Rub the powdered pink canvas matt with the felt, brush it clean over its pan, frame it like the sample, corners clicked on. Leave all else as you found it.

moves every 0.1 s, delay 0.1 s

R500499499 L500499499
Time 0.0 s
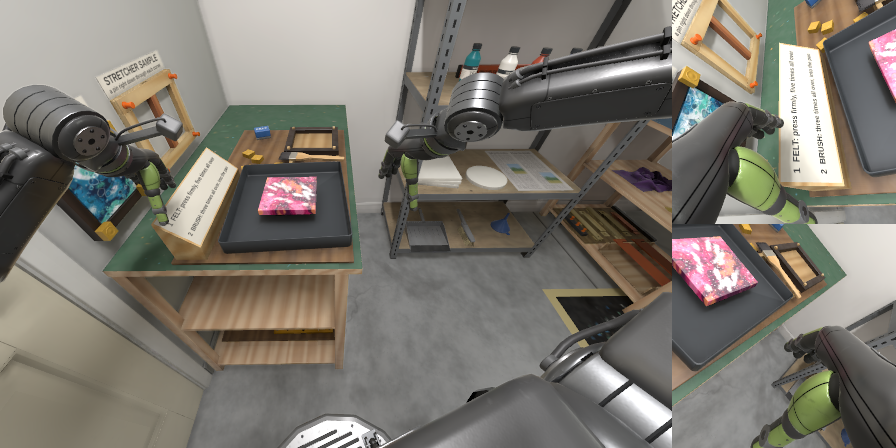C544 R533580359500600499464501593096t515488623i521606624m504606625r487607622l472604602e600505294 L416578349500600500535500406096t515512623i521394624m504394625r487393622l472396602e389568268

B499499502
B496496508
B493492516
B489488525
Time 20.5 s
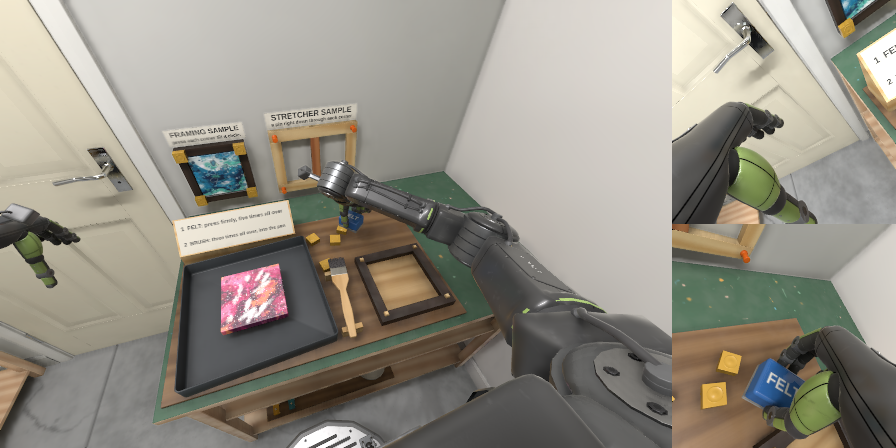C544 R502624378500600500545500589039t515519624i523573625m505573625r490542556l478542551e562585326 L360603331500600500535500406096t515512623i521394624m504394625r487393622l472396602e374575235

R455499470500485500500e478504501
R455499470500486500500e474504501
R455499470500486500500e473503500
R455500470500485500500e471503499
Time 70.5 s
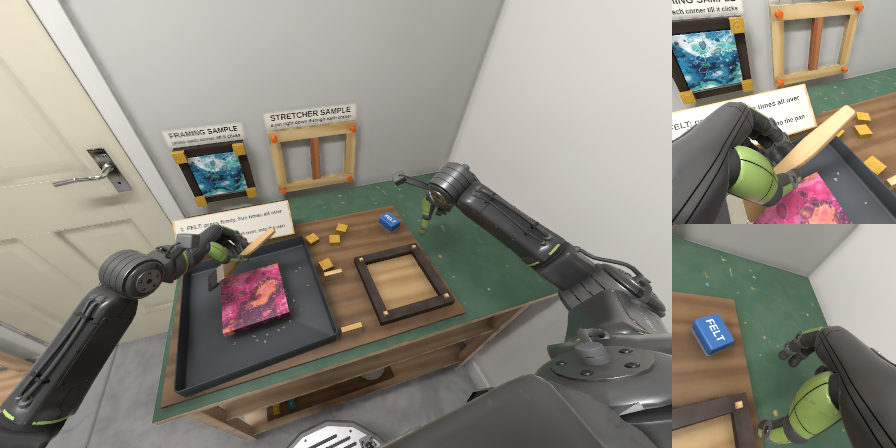C544 R561621378500600500537500593072t515503624i524590626m506590626r490540566l478539559e604588300 L446615346558578523520514403015t516469624i521437625m505440625r488443621l473416610e396607243

L504499489500500499500e497500494
L509499478500500498500e496503486
L515500466e497507478
L520500458499500499500
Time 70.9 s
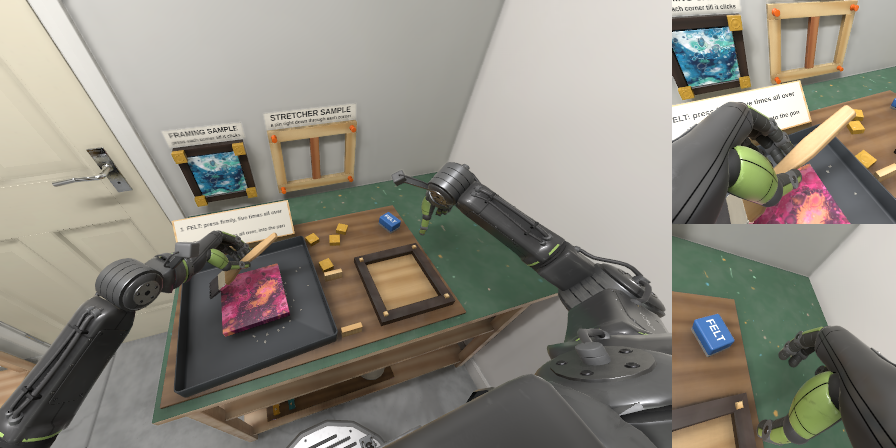C544 R561621377500600500537500593072t515503624i524590626m506590626r490540566l478539559e604588300 L450615337559577523520514403015t516469624i521437625m505440625r488443621l473416610e395609236

L523503458
L524507465
L523513481
L523516497
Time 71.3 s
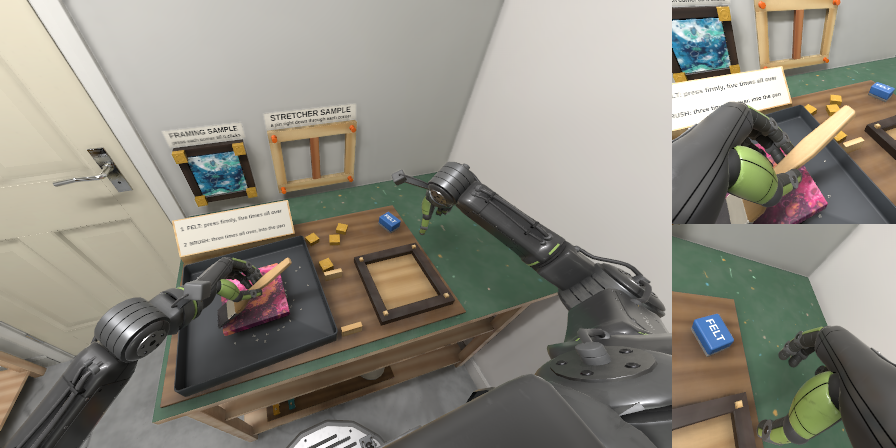C544 R561621378500600500537500593072t515503624i524590626m506590626r490540566l478539559e604588300 L460619323559577523521513403015t516469624i521437625m505440625r488443621l473416610e398614228

L531511508
L541503514
L545499516
L545499515
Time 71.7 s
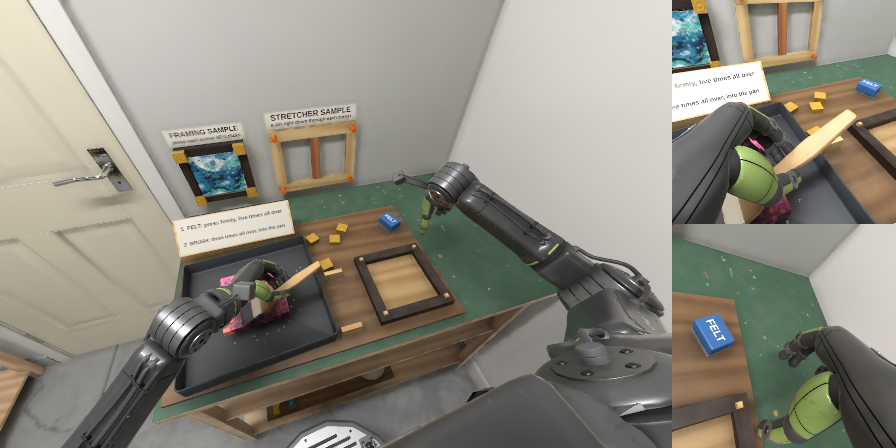C544 R560621378500600500537500593072t515503624i524590626m506590626r490540566l478539559e604588300 L477622329559578522520512403015t516469624i521437625m505441625r488444621l473416610e412620237

L545499515
L545499515
L545499515e537501524
L541497514e533498522
